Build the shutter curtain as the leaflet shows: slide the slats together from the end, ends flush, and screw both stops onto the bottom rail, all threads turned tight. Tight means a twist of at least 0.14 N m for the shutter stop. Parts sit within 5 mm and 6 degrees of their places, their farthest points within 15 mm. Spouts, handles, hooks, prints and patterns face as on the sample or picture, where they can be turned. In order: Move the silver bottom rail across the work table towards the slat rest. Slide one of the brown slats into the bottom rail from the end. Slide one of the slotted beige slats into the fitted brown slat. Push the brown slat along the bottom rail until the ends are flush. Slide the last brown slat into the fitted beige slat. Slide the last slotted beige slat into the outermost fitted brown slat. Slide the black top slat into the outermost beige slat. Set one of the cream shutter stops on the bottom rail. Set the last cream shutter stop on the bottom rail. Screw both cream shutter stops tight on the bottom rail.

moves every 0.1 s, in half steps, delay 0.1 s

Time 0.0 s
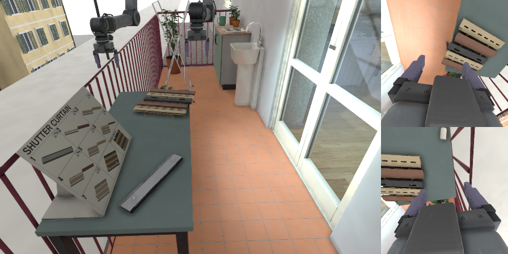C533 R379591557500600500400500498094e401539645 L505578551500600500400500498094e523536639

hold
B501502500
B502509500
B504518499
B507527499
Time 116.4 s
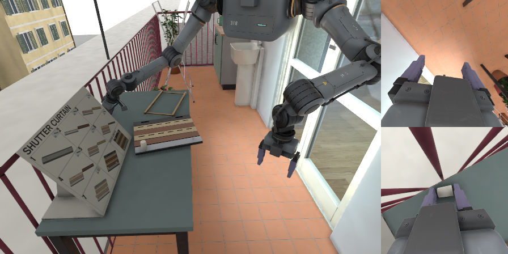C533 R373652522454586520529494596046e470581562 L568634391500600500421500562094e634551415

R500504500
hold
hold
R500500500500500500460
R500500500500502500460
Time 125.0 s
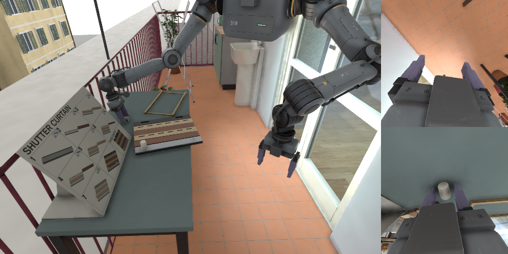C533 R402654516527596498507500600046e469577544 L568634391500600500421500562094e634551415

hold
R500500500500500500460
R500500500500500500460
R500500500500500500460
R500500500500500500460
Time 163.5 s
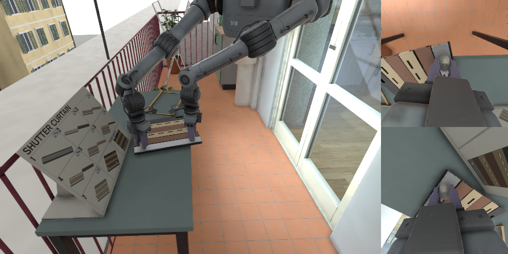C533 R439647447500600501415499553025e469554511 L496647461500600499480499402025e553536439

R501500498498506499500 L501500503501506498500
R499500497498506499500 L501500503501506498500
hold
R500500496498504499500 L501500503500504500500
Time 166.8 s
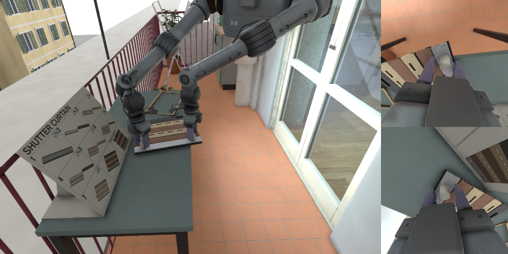C533 R439647447500600502419499559046e469554511 L496647462500600500472500404046e552535440

R501498498 L500496500
R500486496497502501500 L500486500
R501470494 L500472500
R499458497 L500458500
R501446498 L500446500
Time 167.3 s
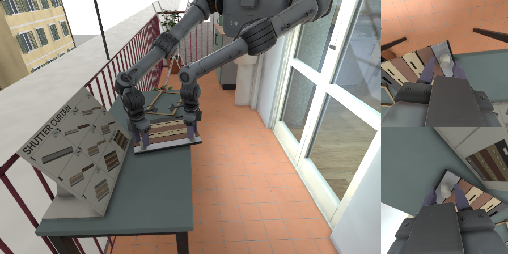C533 R439643446500600500420500559046e468554513 L496643462500600500472500404046e553532438

R500436500 L500436500
R500434500 L500434500
R502450497e508508498 L500452500
R502470497e529534498 L500474500
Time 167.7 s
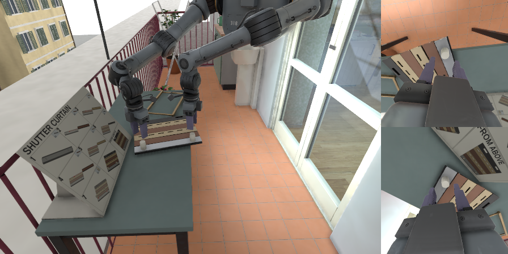C533 R439629446499600500420500559046e466553514 L496629462500600499472499404046e554524434

R504486505e536542497 L503484502
Re526528499 L502488501
R499500502
hold
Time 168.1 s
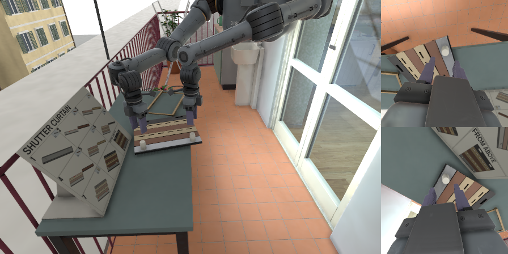C533 R439626446500600500420500559046e471559514 L496626462500600500472500404046e554522433

hold
hold
hold
hold
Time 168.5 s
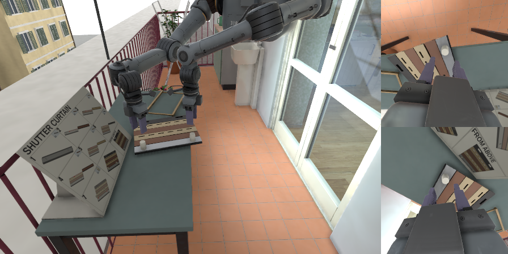C533 R439626446500600500420500559046e471559514 L496626462500600500472500404046e554522433

hold
hold
hold
hold
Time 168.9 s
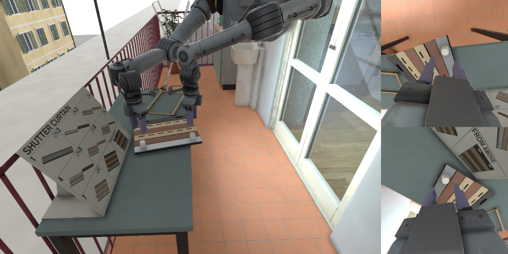C533 R439626446500600500420500559046e471559514 L496626462500600500472500404046e554522433

done
